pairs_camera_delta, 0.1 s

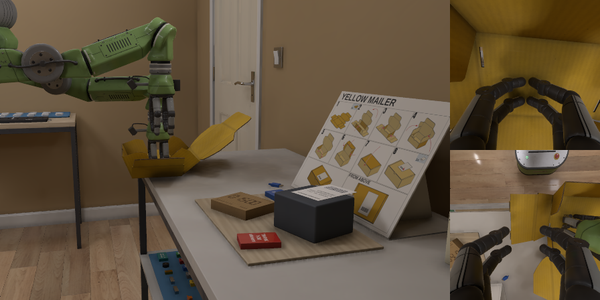R -176 -60 1308, 0 98 19, -28 -18 94, 50, tips 18 -33 146, 18 32 147, -18 34 147, -18 -33 146. L -211 56 1494, 0 98 20, -27 -19 94, 3, tips 18 12 142, 18 -7 141, -18 -7 142, -18 11 142. Base. Camera 1123, 0 -98 -18

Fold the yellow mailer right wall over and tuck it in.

R: position x=+0 y=+0 z=+0 rotation rx=+0.1 ry=-0.1 rz=+0.1 grip=+1 thumb thumb_x=+0 thumb_y=+0 thumb_z=+0 middle middle_x=+0 middle_y=+1 middle_z=+0 ring ring_x=+0 ring_y=+0 ring_z=+0 | L: position x=-1 y=+9 z=-7 rotation rx=-0.9 ry=-0.2 rz=+0.0 grip=+30 thumb thumb_x=+0 thumb_y=+14 thumb_z=+6 index index_x=+0 index_y=-16 index_z=+5 middle middle_x=+0 middle_y=-16 middle_z=+5 ring ring_x=+0 ring_y=+13 ring_z=+5 | base forward=+0 left=+0 turn_left=+0.0
